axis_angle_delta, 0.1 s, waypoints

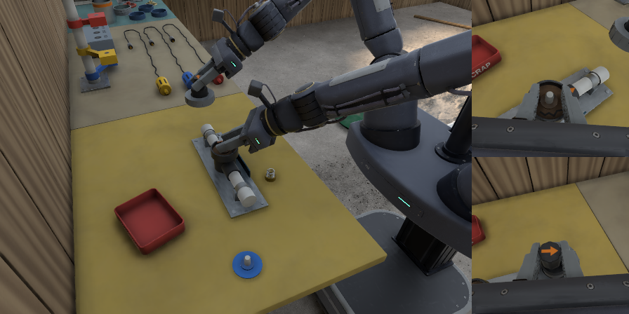R 571 -327 166, 79 -14 -60, -18 -98 0, 27. L 560 -162 89, 67 -49 -56, -60 -80 0, 30. Base. Camera 746 397 544, -27 -71 -65, -93 37 -2

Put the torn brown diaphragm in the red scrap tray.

right position: 0.0 0.0 0.0; rotation: -0.07 -0.02 1.00 0.5; gripper: 1.8
left position: -0.1 0.1 0.0; rotation: -0.99 -0.12 -0.08 0.4; gripper: 0.6
base: 0.0 0.0 0.0
